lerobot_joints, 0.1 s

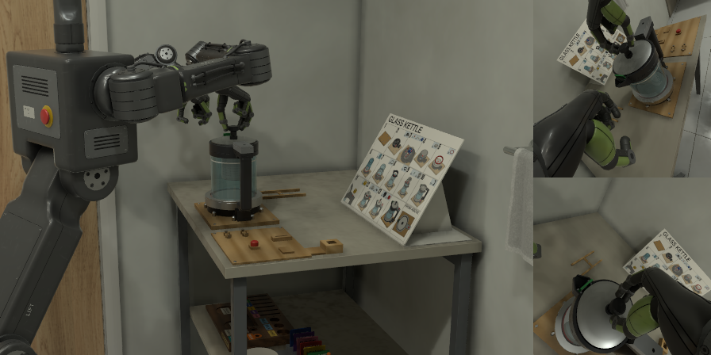R joints 98 5 -93 83 62 -90 93, 541 51 247, -1 1 -100, 97 -25 -1, 29, tips 15 25 124, 24 69 125, 7 68 125, -10 43 56, -22 42 51. L joints 63 41 -39 76 87 -89 -43, 556 250 220, -1 2 -100, -37 93 2, 20, tips 17 -23 106, 17 -72 107, 6 -44 74, -10 -40 66, -21 -39 60. Torso joints 453. Base. Camera -841 -1546 623, 67 71 -24, 73 -69 0
{"right_j1.pos": 98.0, "right_j2.pos": 4.5, "right_j3.pos": -92.9, "right_j4.pos": 83.1, "right_j5.pos": 61.7, "right_j6.pos": -90.3, "right_j7.pos": 93.1, "right_grip.pos": 30, "right_thumb_x.pos": 15.1, "right_thumb_y.pos": 24.8, "right_thumb_z.pos": 124.0, "right_index_x.pos": 23.8, "right_index_y.pos": 68.7, "right_index_z.pos": 125.2, "right_middle_x.pos": 6.9, "right_middle_y.pos": 67.9, "right_middle_z.pos": 124.5, "right_ring_x.pos": -10.0, "right_ring_y.pos": 43.1, "right_ring_z.pos": 55.8, "right_little_x.pos": -21.9, "right_little_y.pos": 41.8, "right_little_z.pos": 51.1, "left_j1.pos": 63.4, "left_j2.pos": 41.3, "left_j3.pos": -39.2, "left_j4.pos": 75.9, "left_j5.pos": 86.8, "left_j6.pos": -88.9, "left_j7.pos": -43.5, "left_grip.pos": 21, "left_thumb_x.pos": 16.9, "left_thumb_y.pos": -22.5, "left_thumb_z.pos": 106.0, "left_index_x.pos": 16.9, "left_index_y.pos": -72.0, "left_index_z.pos": 107.4, "left_middle_x.pos": 6.1, "left_middle_y.pos": -43.7, "left_middle_z.pos": 74.1, "left_ring_x.pos": -9.7, "left_ring_y.pos": -40.1, "left_ring_z.pos": 65.9, "left_little_x.pos": -21.0, "left_little_y.pos": -38.7, "left_little_z.pos": 59.8, "t1.pos": 453.2, "forward.pos": 0.0, "left.pos": 0.0, "turn_left.pos": 0.0}

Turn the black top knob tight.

{"right_j1.pos": 96.9, "right_j2.pos": 12.8, "right_j3.pos": -91.4, "right_j4.pos": 89.1, "right_j5.pos": 63.2, "right_j6.pos": -74.7, "right_j7.pos": 68.9, "right_grip.pos": 33, "right_thumb_x.pos": 15.0, "right_thumb_y.pos": 23.6, "right_thumb_z.pos": 124.1, "right_index_x.pos": 23.8, "right_index_y.pos": 70.6, "right_index_z.pos": 125.2, "right_middle_x.pos": 6.8, "right_middle_y.pos": 69.7, "right_middle_z.pos": 124.6, "right_ring_x.pos": -10.0, "right_ring_y.pos": 42.3, "right_ring_z.pos": 57.7, "right_little_x.pos": -21.2, "right_little_y.pos": 40.8, "right_little_z.pos": 52.1, "left_j1.pos": 63.3, "left_j2.pos": 41.5, "left_j3.pos": -39.1, "left_j4.pos": 76.0, "left_j5.pos": 86.8, "left_j6.pos": -88.9, "left_j7.pos": -43.5, "left_grip.pos": 21, "left_thumb_x.pos": 17.0, "left_thumb_y.pos": -22.5, "left_thumb_z.pos": 106.0, "left_index_x.pos": 17.3, "left_index_y.pos": -72.3, "left_index_z.pos": 108.0, "left_middle_x.pos": 6.1, "left_middle_y.pos": -43.7, "left_middle_z.pos": 74.2, "left_ring_x.pos": -9.7, "left_ring_y.pos": -40.1, "left_ring_z.pos": 65.8, "left_little_x.pos": -20.7, "left_little_y.pos": -38.6, "left_little_z.pos": 59.8, "t1.pos": 453.2, "forward.pos": -0.1, "left.pos": -0.1, "turn_left.pos": 0.0}
